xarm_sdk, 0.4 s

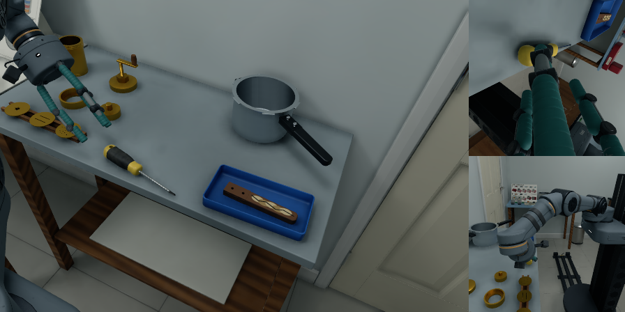R 504 231 79, -12 -76 -64, 80 -46 38, 62. Base. Camera 66 -242 592, 68 23 -69, 41 -91 10
arm.set_servo_cartesian([503.7, 231.1, 79.5, 149.2, 41.8, 38.9])
arm.set_gripper_position(412)
base.move(0.0, 0.0, 0.0)

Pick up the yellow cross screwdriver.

arm.set_servo_cartesian([502.9, 215.7, 61.4, 149.2, 41.7, 38.9])
arm.set_gripper_position(359)
